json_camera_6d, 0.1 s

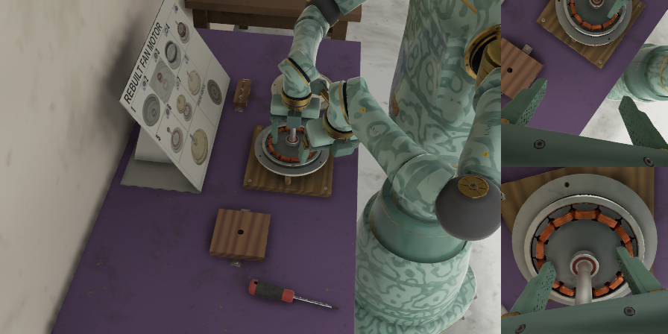R 103 -67 1441, -1 69 73, 99 10 -8, 75. L 154 -30 1207, -9 39 92, 97 -19 17, 90. Base. Camera 1090, 0 -68 -73
{"right": {"position": [0.103, -0.067, 1.441], "rotation": [0.127, -0.720, 0.682, 0.992, 0.102, -0.078], "gripper": 0.075}, "left": {"position": [0.154, -0.030, 1.207], "rotation": [-0.238, -0.900, 0.365, 0.968, -0.186, 0.171], "gripper": 0.090}, "base": [0.000, 0.000, 0.000]}

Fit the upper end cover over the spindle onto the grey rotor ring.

{"right": {"position": [0.102, -0.085, 1.422], "rotation": [0.127, -0.720, 0.682, 0.992, 0.102, -0.078], "gripper": 0.075}, "left": {"position": [0.154, -0.030, 1.207], "rotation": [-0.238, -0.900, 0.366, 0.968, -0.187, 0.170], "gripper": 0.090}, "base": [0.000, 0.000, 0.000]}
